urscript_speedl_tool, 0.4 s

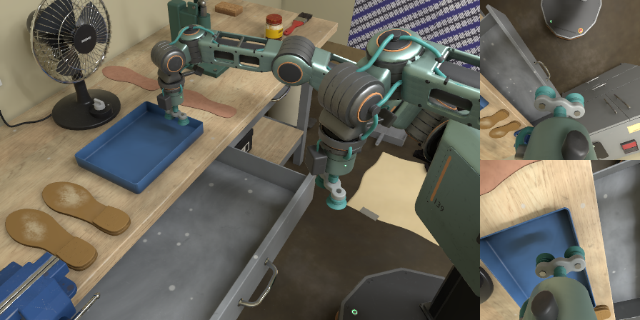R -175 717 958, 1 100 1, 82 -1 -57, 40. L 150 513 487, 0 100 0, 25 0 -97, 40. Camera 1599, 0 67 74, 100 0 0

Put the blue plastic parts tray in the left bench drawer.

speedl(in_tool([-0.027, -0.037, 0.035, 0.00, 0.00, -0.14]), a=5) # right
rq_move(0) # right
speedl(in_tool([0.000, -0.001, 0.000, 0.00, 0.00, 0.00]), a=5) # left
rq_move(0) # left
